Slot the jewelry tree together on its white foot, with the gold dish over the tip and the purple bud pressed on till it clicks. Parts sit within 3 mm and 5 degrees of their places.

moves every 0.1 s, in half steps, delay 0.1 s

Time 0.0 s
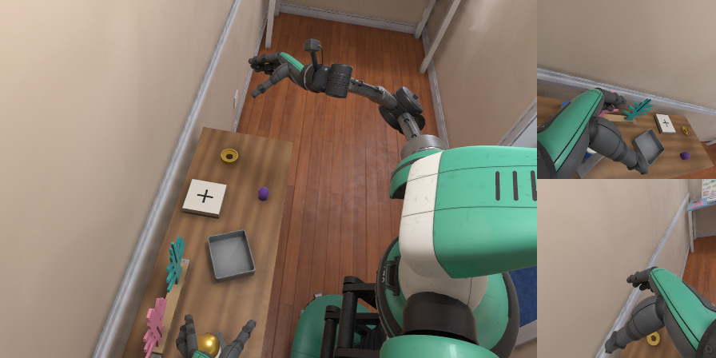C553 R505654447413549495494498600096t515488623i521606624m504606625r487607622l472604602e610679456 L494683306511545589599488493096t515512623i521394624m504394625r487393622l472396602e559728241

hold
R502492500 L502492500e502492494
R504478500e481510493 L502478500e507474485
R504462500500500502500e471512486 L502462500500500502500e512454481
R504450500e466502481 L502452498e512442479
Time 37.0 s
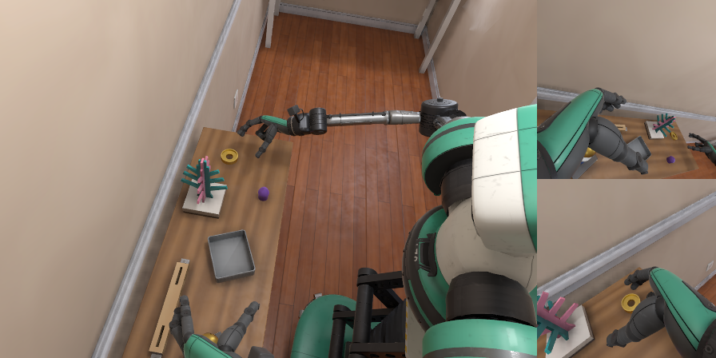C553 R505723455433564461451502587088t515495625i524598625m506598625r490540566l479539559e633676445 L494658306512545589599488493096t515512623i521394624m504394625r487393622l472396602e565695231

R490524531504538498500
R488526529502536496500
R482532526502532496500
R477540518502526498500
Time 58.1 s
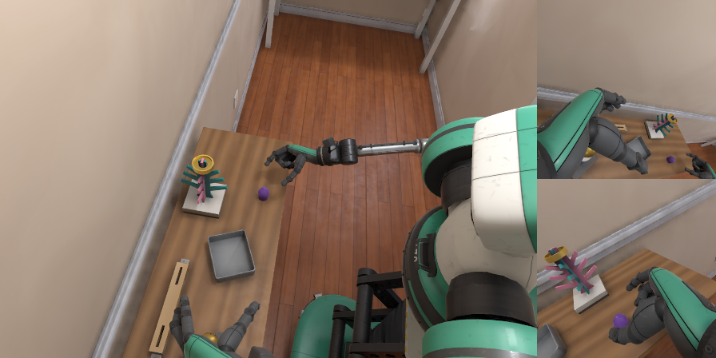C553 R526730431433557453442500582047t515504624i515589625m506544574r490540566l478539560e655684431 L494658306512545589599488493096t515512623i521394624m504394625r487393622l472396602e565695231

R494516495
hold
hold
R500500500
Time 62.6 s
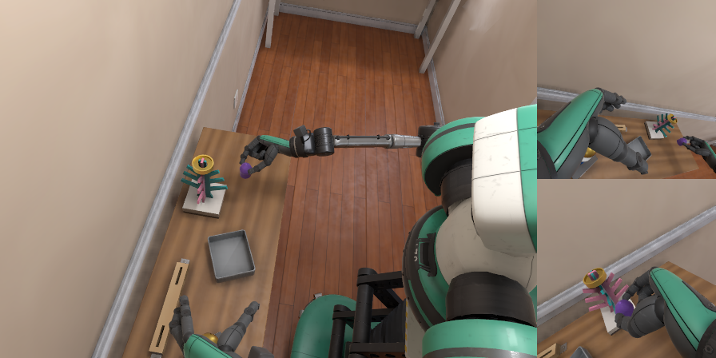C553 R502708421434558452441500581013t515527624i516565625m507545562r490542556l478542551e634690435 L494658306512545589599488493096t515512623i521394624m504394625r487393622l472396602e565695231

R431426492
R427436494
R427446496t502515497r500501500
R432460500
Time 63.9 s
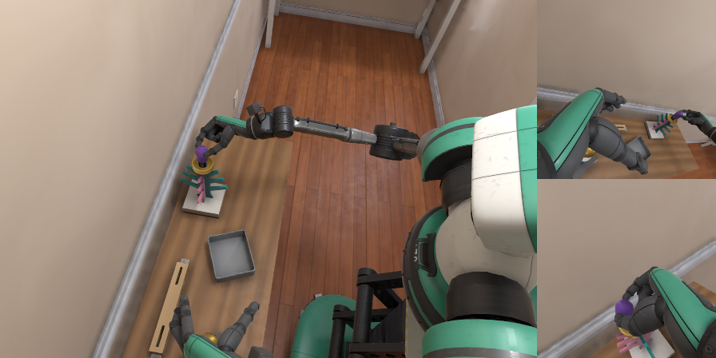C553 R474692419434558452441500581013t515527624i516565625m507545562r490543556l478542551e601691434 L494658306512545589599488493096t515512623i521394624m504394625r487393622l472396602e565695231

R500506500498500498500t503515496
R500508500496500498500
R500508500
R500510500
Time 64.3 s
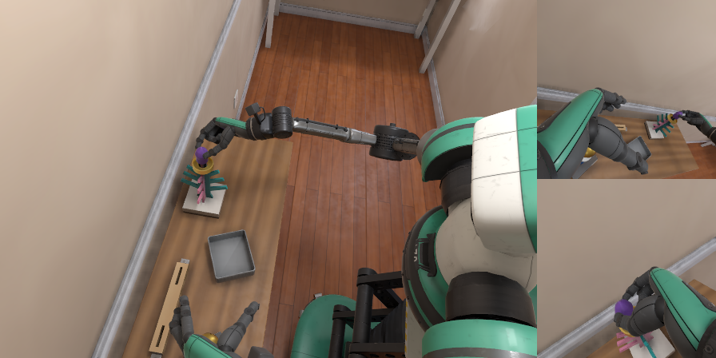C553 R474694419434557451441502581013t517527624i516565625m507545562r490543556l478542551e601691434 L494658306512545589599488493096t515512623i521394624m504394625r487393622l472396602e565695231

R500510500
R500510500
R500510502
R500510500
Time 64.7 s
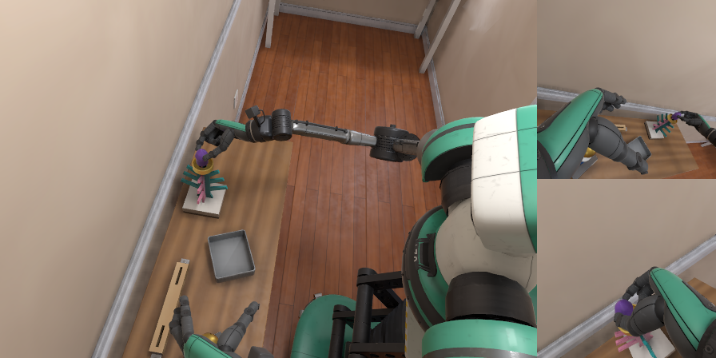C553 R474696419434557451441502581013t517527624i516565625m507545562r490543556l478542551e602692433 L494658306512545589599488493096t515512623i521394624m504394625r487393622l472396602e565695231

R500510500
R500508500
R500508500
R502506500t500515496
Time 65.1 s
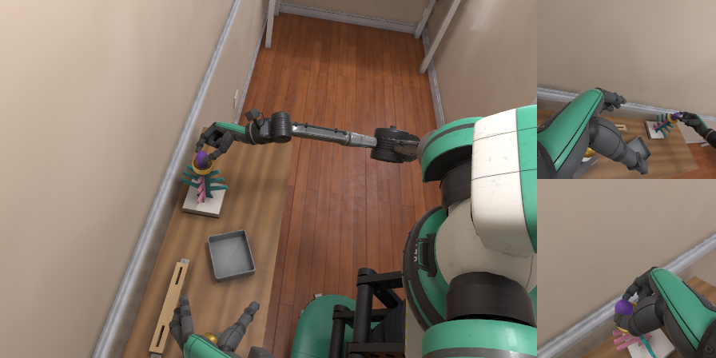C553 R474698419434557451441502581013t517527624i516565625m507545562r490543556l478542551e602693433 L494658306512545589599488493096t515512623i521394624m504394625r487393622l472396602e565695231

hold
hold
hold
R500504500
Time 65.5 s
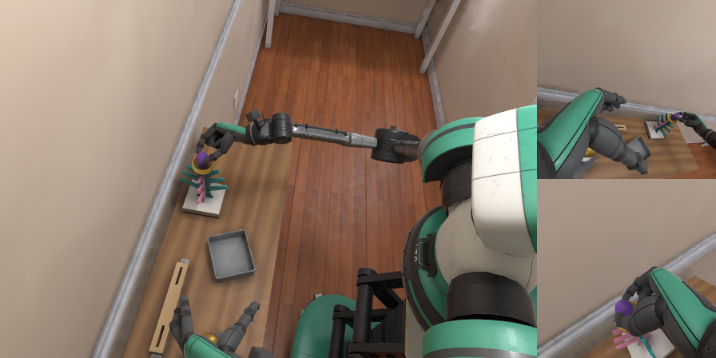C553 R474699419434557451441501581013t516527624i516565625m507545562r490543556l478542551e603693432 L494658306512545589599488493096t515512623i521394624m504394625r487393622l472396602e565695231

R500508500
R500512500
R500516500500500498500
R498518500e502498502
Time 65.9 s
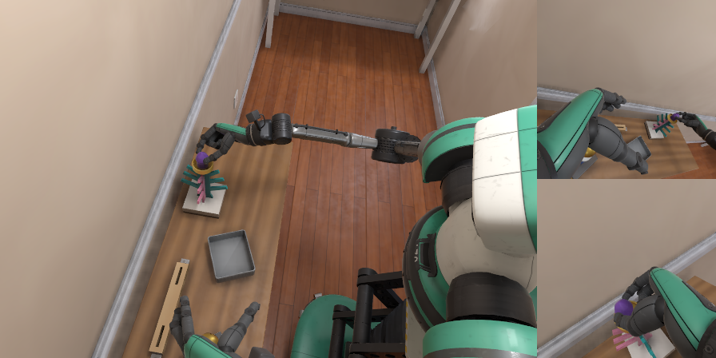C553 R474699419434557451441501581013t517527625i517565625m507545562r490543556l478542551e603693432 L494658306512545589599488493096t515512623i521394624m504394625r487393622l472396602e565695231

R498522500
R500526500
R500530500
R498532498
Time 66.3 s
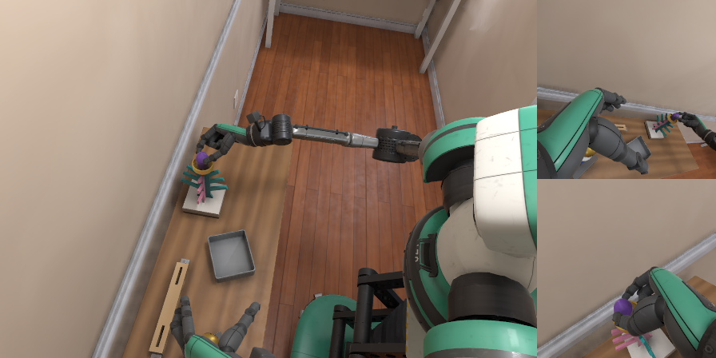C553 R474700419433556451441501581013t519527624i517566625m507545562r490543556l478542551e603693433 L494658305512545589599488493096t515512623i521394624m504394625r487393622l472396602e565695232

R498534498
R498538498
R498542498
R496502500500500496500
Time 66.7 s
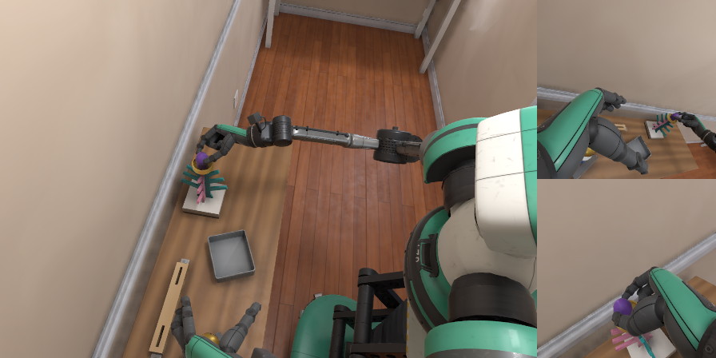C553 R474700419433556451441500581014t520527624i518566625m507545562r490543556l478542551e603693432 L494658305512545589599488493096t515512623i521394624m504394625r487393622l472396602e565695232

hold
hold
hold
hold
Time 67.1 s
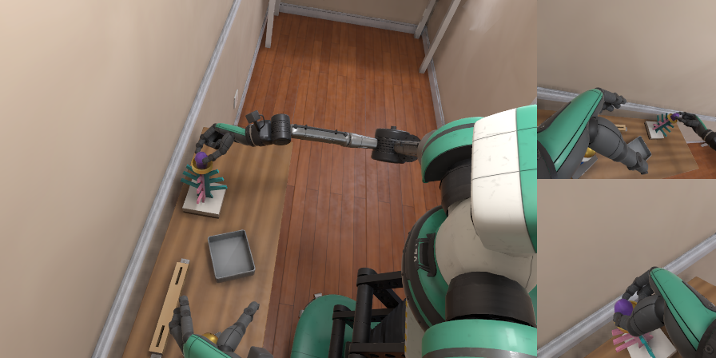C553 R473699419433556451441500581013t518527624i517566625m507545562r490543556l478542551e603693432 L493658306512545589599488493096t515512623i521394624m504394625r487393622l472396602e565695231

hold
hold
hold
R500496498500500494500t500508498i500492498
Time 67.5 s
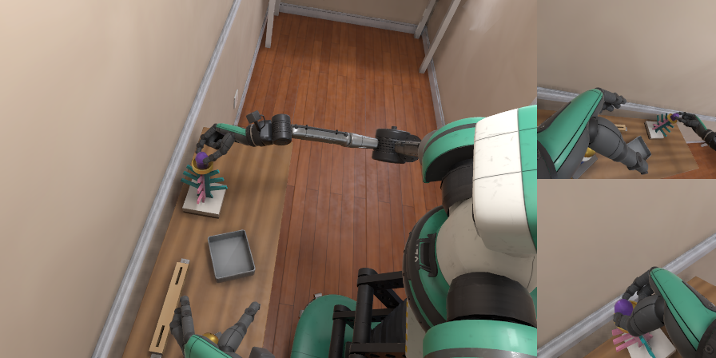C553 R474699419433556451441500581013t518527624i516566625m507545562r490543556l478542551e603693432 L494658306512545589599488493096t515512623i521394624m504394625r487393622l472396602e565695231

R502482498t499500500i500499500
R506464504t500499500i500501500
R517452511t501498500i501502500
R534458523t500494500i500506500m500499503r500498502l500499502
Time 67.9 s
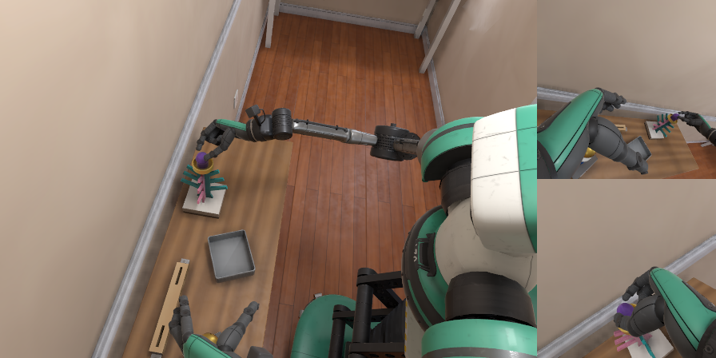C553 R475694420435558451441502581014t517526624i516566625m507545562r490543556l478542551e602692434 L493658306512545589599488493096t515512623i521394624m504394625r487393622l472396602e565695231

R549468534t499490500i499512500m500499506r500497504l500499503
R558470541t499487500i499514500m500500507r500497504l501498506e559466537
R558472543t499491500m500500506r500499506l501499504e563460537
R553476538t499495500m500500506e559462531
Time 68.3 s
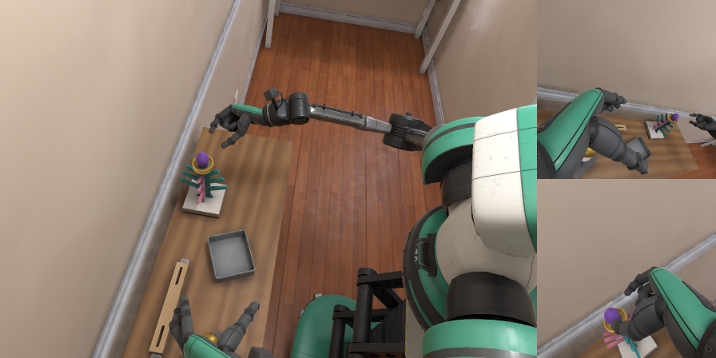C553 R486687428435558451441502581032t516514625i516579625m507544569r490540560l478540555e611686440 L494658306512545589599488493096t515512623i521394624m504394625r487393622l472396602e565695232

R547480532r500501503l500500502
R536482525r500500502
R526484520r500500502l500500502
R515492511
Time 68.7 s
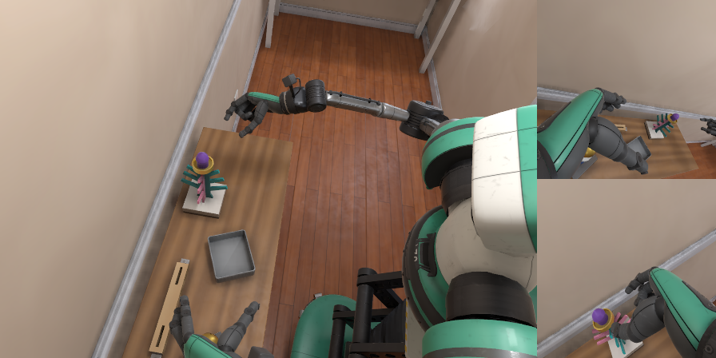C553 R495683434435558451441502581036t515511625i515582625m507544574r490540565l478540558e622679445 L494658306512545589599488493096t515512623i521394624m504394625r487393622l472396602e565695231

Rr500500501
R500500502l500499501
hold
Rl501499501
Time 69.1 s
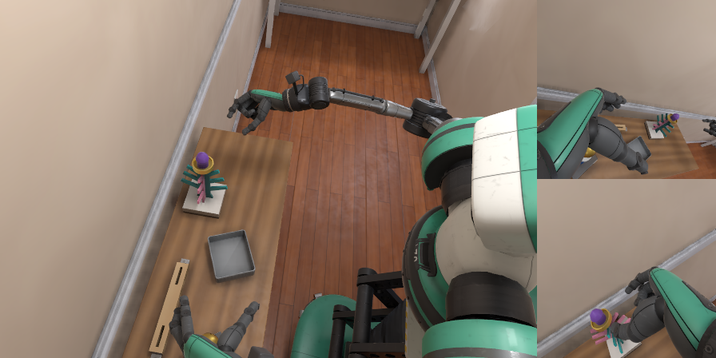C553 R496682435435558451441502581037t515511625i515582625m507544574r490540566l478539559e624678446 L494658306512545589599488493096t515512623i521394624m504394625r487393622l472396602e565695231

hold
hold
hold
hold
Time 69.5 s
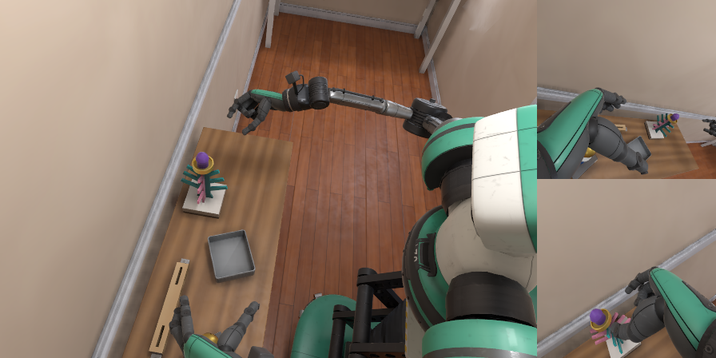C553 R496682435435558451441502581037t515511625i515582625m507544574r490540566l479539560e624678446 L494658306512545589599488493096t515512623i521394624m504394625r487393622l472396602e565695231

hold
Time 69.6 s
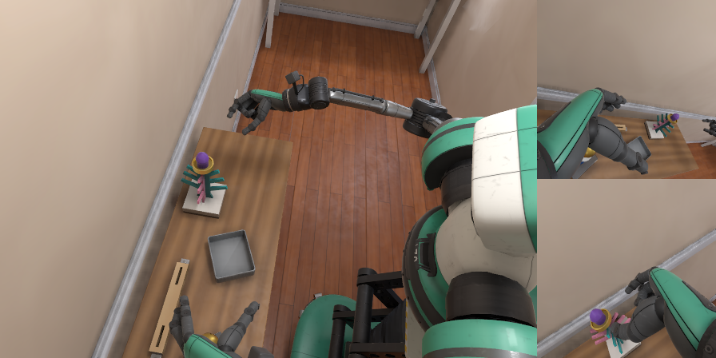C553 R496682435435558451441502581037t515511625i515582625m507544574r490540566l479539560e624678446 L494658306512545589599488493096t515512623i521394624m504394625r487393622l472396602e565695231

L500500500
done
